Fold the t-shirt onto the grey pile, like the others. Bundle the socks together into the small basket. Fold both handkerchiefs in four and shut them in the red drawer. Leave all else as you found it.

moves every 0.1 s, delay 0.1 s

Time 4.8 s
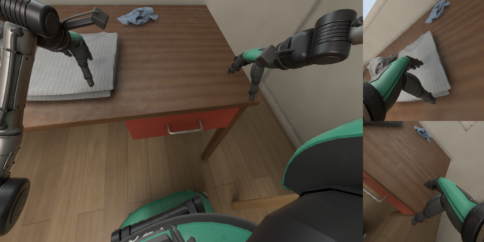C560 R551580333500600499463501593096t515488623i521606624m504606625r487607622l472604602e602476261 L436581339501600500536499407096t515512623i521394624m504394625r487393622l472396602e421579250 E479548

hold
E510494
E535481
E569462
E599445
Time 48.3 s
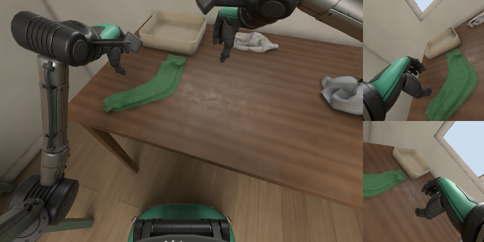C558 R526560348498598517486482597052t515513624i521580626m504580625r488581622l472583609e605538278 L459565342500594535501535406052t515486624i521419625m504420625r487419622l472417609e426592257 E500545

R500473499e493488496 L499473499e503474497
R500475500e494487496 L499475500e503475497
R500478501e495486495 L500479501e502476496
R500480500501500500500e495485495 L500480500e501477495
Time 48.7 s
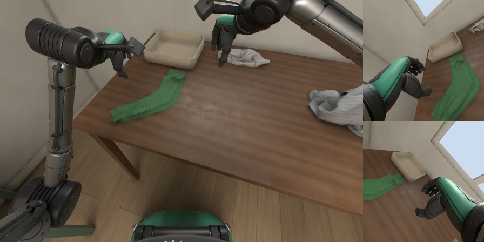C555 R526560352498598517486483598052t515513624i521580626m504580625r488581622l472583609e602544281 L459565347500594535501535406052t515486624i521419625m504420625r487419622l472417609e428592261 E500545

R500482500e496485495 L500481500e501478494
R500481500e495485495 L500481500e502478494
R500480500e495485496 L500480500e502477495
R500481500e495485496 L500480500e501477495
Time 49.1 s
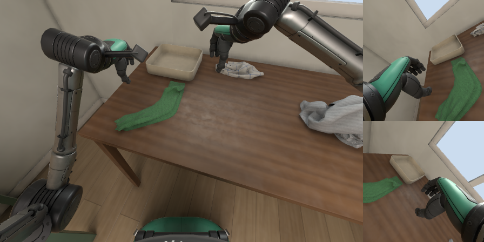C552 R526562357498598518486482597052t515513624i521580626m504580625r488581622l472583609e600548283 L459567351500594535501535406052t515486624i521419625m504420625r487419622l472417609e428593263 E500545

R500480500e494485496 L500480500e501477496
R500480500499500500500e494485497 L500480500e502477496
R500480500e494486497 L500480500e502478496
R500482500e494487496 L500482500e502479496
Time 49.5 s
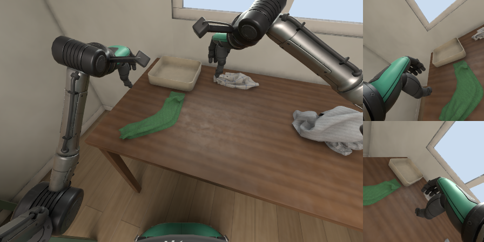C550 R526564361498598517486482597052t515513624i521580626m504580625r488581622l472583609e598552285 L459569355500594535501535406052t515486624i521419625m504420625r487419622l472417609e429593265 E500545

R500484500e494489496 L500483500e502479496
R500487500e494491495 L500487500499500500500e502481494
R500492500e493497496 L500493500e502486494
R500498500e494503498
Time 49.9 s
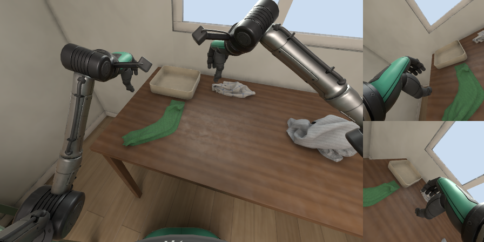C549 R526566364498598517487483598052t515513624i521580626m504580625r488581622l472583609e595557286 L459572358500594534501534406052t515486624i521419625m504420625r487419622l472417609e430594266 E500545

hold
hold
R500498501500500500500
L500498500
